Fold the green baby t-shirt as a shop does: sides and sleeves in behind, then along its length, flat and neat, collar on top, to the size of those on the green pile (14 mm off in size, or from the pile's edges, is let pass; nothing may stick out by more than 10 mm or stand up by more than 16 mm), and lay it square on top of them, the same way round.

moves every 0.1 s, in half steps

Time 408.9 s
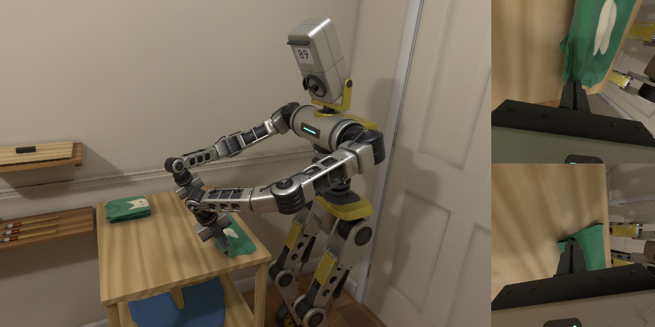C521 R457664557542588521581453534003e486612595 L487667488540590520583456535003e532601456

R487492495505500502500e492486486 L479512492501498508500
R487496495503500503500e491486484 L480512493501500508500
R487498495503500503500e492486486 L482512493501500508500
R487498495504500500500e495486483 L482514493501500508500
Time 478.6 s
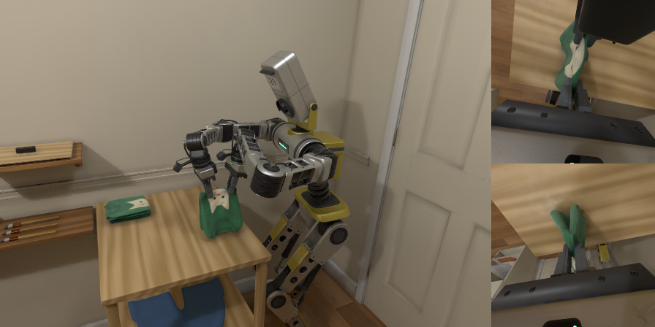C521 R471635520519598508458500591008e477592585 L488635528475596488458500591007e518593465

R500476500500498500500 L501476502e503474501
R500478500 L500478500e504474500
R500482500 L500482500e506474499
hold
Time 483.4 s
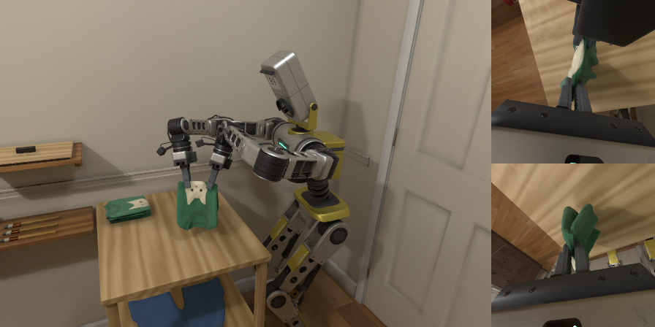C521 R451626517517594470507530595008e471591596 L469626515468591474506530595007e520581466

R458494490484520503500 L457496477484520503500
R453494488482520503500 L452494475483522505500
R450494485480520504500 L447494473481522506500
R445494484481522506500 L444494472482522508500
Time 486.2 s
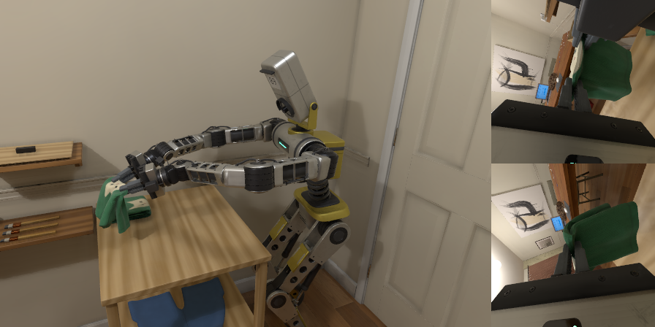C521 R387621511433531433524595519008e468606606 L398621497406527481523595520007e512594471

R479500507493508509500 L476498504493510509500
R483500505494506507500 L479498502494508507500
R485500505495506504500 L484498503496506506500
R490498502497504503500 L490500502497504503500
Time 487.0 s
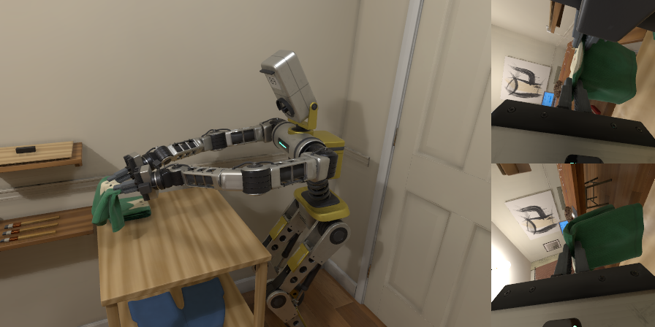C521 R383621512428524435519597515008e469608604 L394621498403521486519597515007e510597473

hold
R498498501
hold
hold
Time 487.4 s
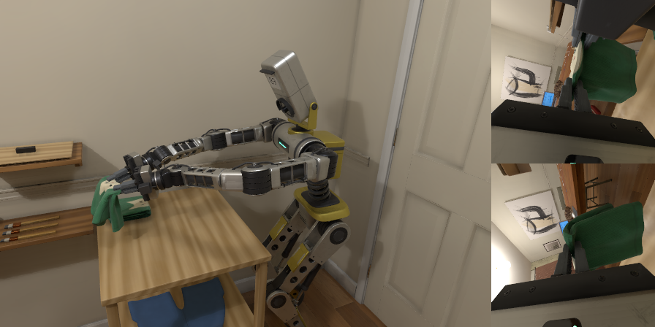C521 R382620513428524435520597515008e469608603 L394621498403521486519597515007e510597473

hold
hold
hold
hold
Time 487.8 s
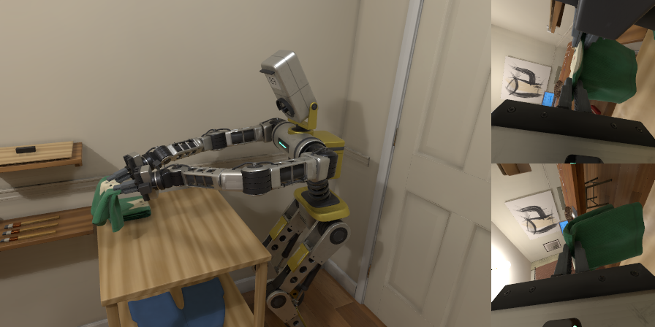C521 R383620513428524435520597515008e469608603 L394621498403521486519597515007e510597473

hold
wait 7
Re502518495
Re508534492
Re509532492
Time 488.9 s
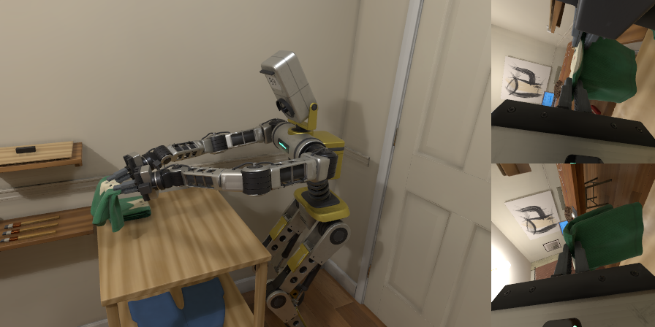C521 R382621513428525435520597515008e469612603 L394621498403521486519597515007e510597473

Re509524490
Re510524487
Re512526486 L500500500
Re513524484
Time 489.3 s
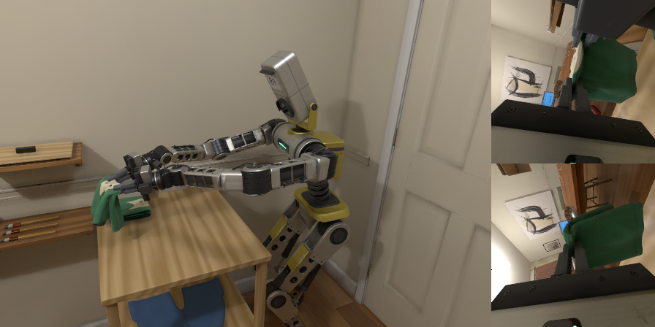C521 R382620513428524435520597515008e471617600 L394621498403521486519597515007e510597473

Re514522483
Re515520480
Re517520479
Re515516480
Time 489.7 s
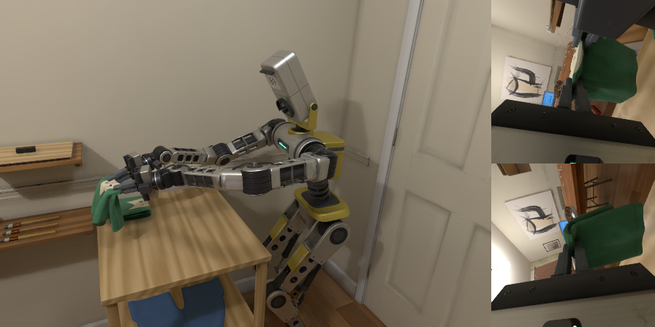C521 R383621513428524435520597515008e474622596 L394621498403521486519597515007e510597473

Re514512481
R500500500
hold
hold
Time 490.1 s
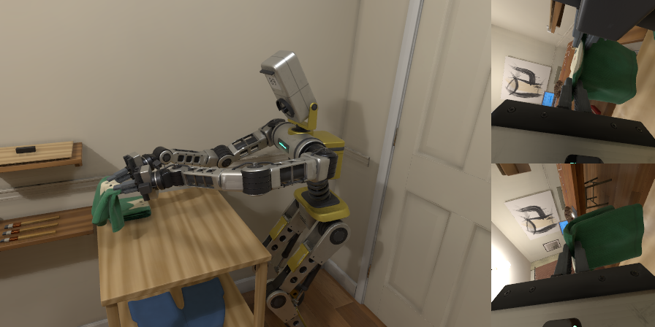C521 R383621513428525435520597515008e476623593 L394621498403521486519597515007e510597473

hold
hold
hold
hold
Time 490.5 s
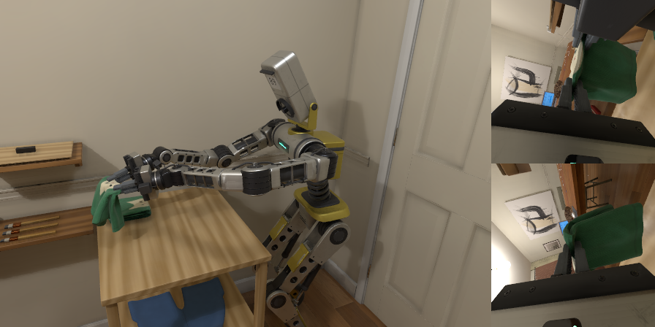C521 R383621513428524435520597515008e476623593 L394621498403521486519597515007e510597473

hold
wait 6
Re507504491
Re513508484
Re514508481
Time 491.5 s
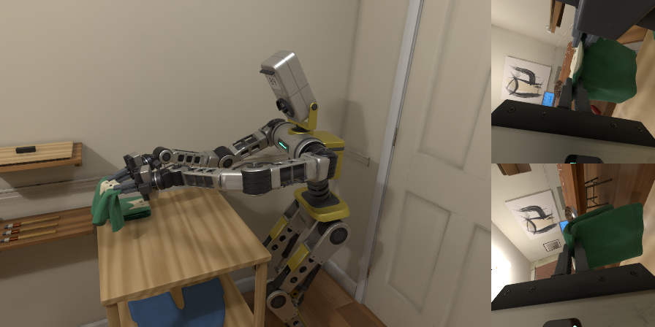C521 R383620513428524435519597515008e477624592 L394621498403521486519597515007e510597473

hold
hold
hold
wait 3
B500500498
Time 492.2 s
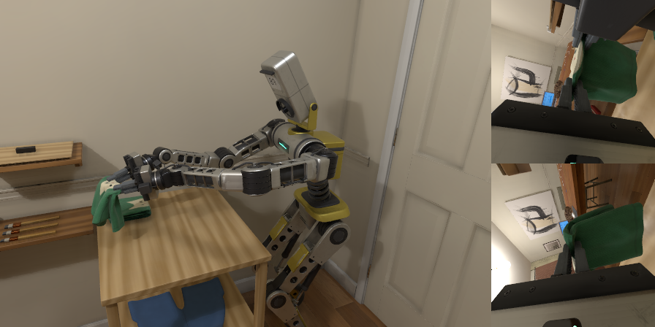C521 R383621512428524435519597515008e478625590 L394621498403521486519597515007e510597473

B500500487
B500500474
R497500503 L500500504 B500500468
B500500475
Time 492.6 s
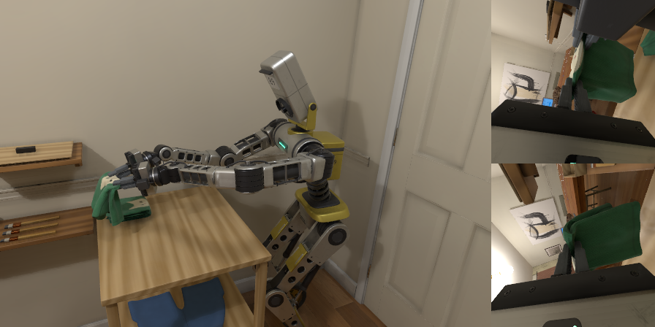C521 R380621522425524439520597514008e479625596 L390621507403521491519597514007e504597477

L500500500
R503500497 L500500496
hold
hold
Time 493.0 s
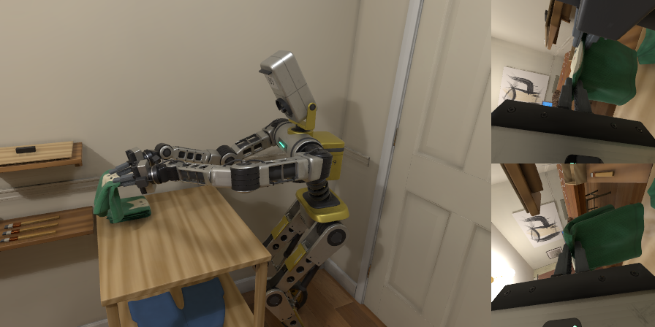C521 R378621528423524441521597513008e480625597 L388621512402521494520597513007e502597478

hold
hold
hold
hold
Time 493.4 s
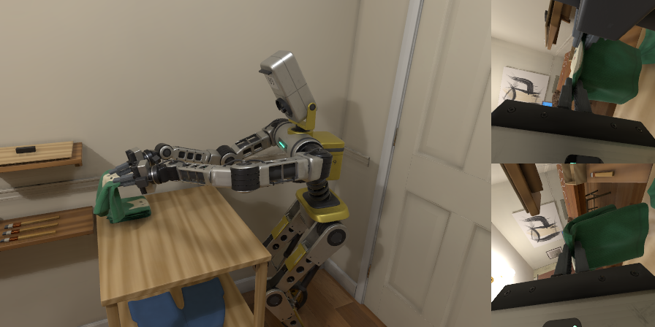C521 R378621528423524441521597513008e480625597 L388621512402521494520597513007e502597478

hold
hold
hold
hold
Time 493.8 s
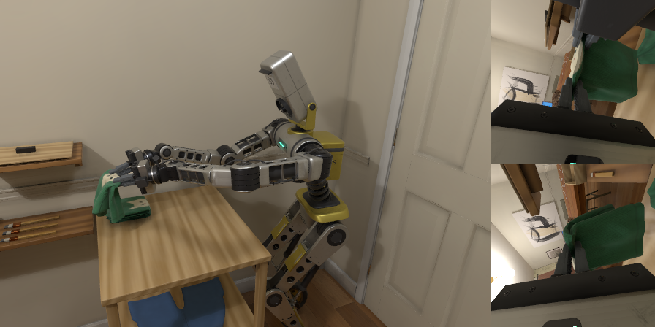C521 R378621528423524441521597513008e480625597 L388621512402521494520597513007e502597478

hold
hold
hold
hold
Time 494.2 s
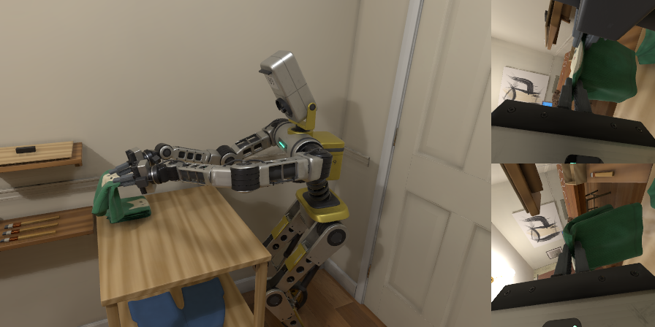C521 R378621528423524441521597513008e480625597 L388621512402521494520597513007e502597478

hold
hold
hold
hold
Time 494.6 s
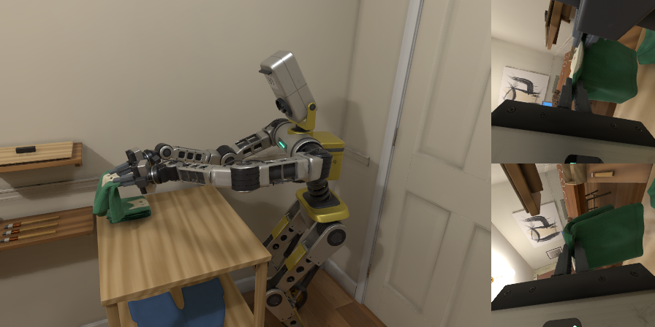C521 R378621528423524441521597513008e480625597 L388621512402521494520597513007e502597478

hold
R497500503 L497500503
R492500508499502503500 L495498509498502501500
R489498516 L491498515
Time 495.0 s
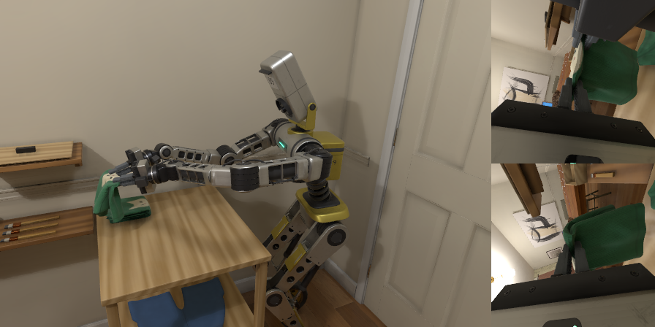C521 R378621528423524441520597513008e480625598 L387621513402521494520597513007e501597479

R487498521499504503500 L486498519497504503500
R482496525497506503500 L480498524497506503500
R481498528497506503500 L479498527497508503500
R479496531498508505500 L478496529498508505500
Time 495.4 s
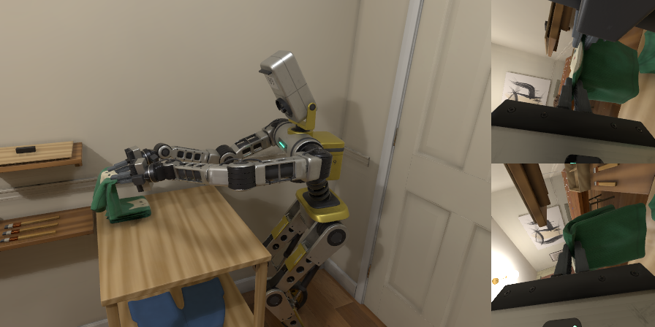C521 R374620533420521444519598511008e479625600 L384620517402519497518598511007e499598484

R477496532498508505500 L476496530498508505500
R479496531498506505500 L476496530498508505500
R480496530498506505500 L478496529498506505500
R481498526497506503500 L480496524497506503500
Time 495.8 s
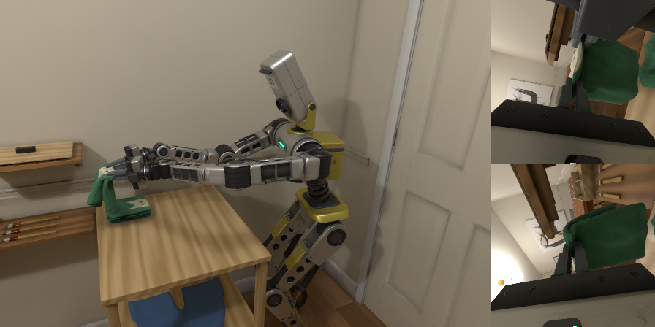C521 R369619541416517448515599508008e478625602 L378619525401515503515599508007e496601490

R484498522499506503500 L483498521497506503500
R486496519499506503500 L484498518499504503500
R486498517499504503500 L486498517499504503500
R485498515499504503500 L486496513499504503500
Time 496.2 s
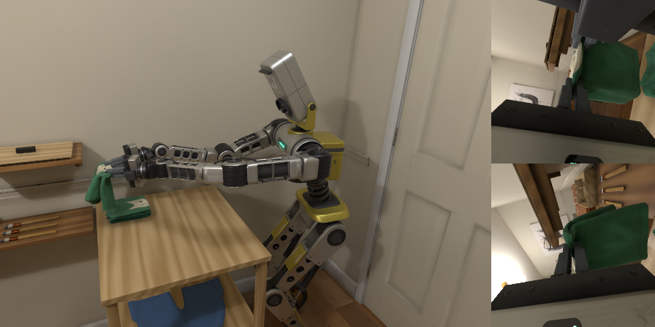C521 R366619545414515451514599507008e477624603 L375619529401513506514599507007e494602496

R486498513 L486498513499504503500
R488498512499502503500 L486498513
R487498514499504503500 L487498514499502503500
R487498514499504503500 L487498514497504503500
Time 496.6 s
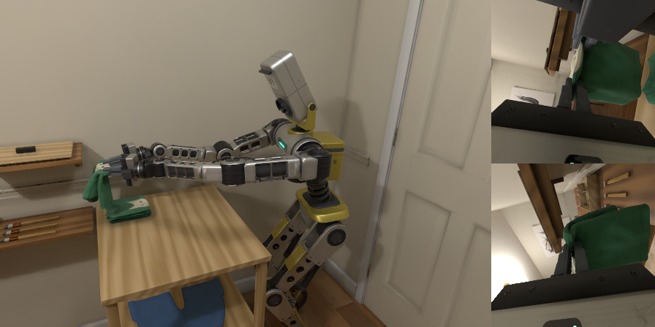C521 R363618548413513453512599506008e476621603 L371618532401512509512599506007e492603501

R488498512499504503500 L485498511
R488500512 L487498510499502503500
R490498511498502501500 L488498512499504503500
R490498511499502503500 L489498509
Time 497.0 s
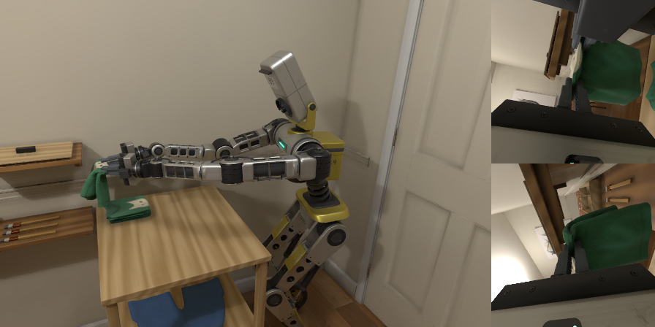C521 R361618551412512455511599505008e475618604 L369618534401510511511599505007e491605508

R491498508 L491498508
R492498508500502500500 L492500508499502503500
R493498505 L495500504
R494500502500502500500 L496500502
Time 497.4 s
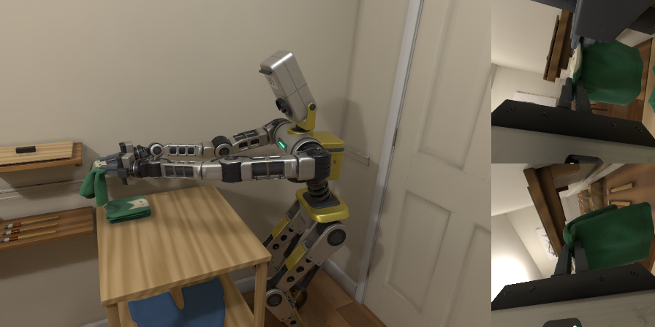C521 R359618553411511456510599505008e474615604 L367618536401509512510599504007e491606513

L496498502
L499498503
hold
R500500500
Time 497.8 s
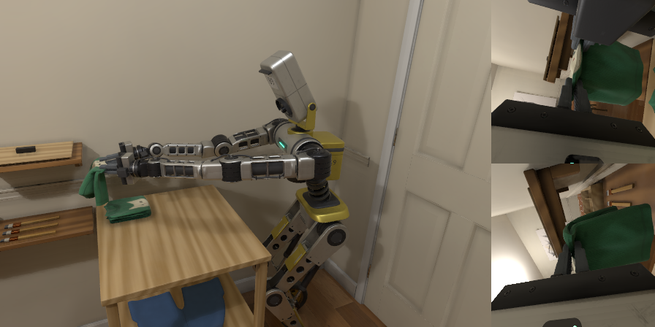C521 R358618553411511457510599505008e474614604 L366618536401509512509599504007e491606515

hold
hold
hold
L500500500
